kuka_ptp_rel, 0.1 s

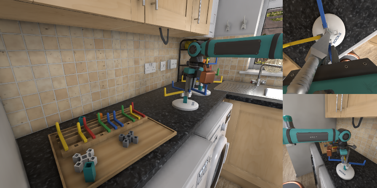R joints -6 2 89 -1 83 -166, 701 65 138, 10 -1 -100, -13 -99 0, 11. Base. Camera 132 698 363, 85 -43 -31, -46 -89 -2

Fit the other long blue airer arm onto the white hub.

PTP_REL {A1 -0.03, A2 -0.01, A3 0.24, A4 0.00, A5 -0.23, A6 0.03}
GRIP(0.0)
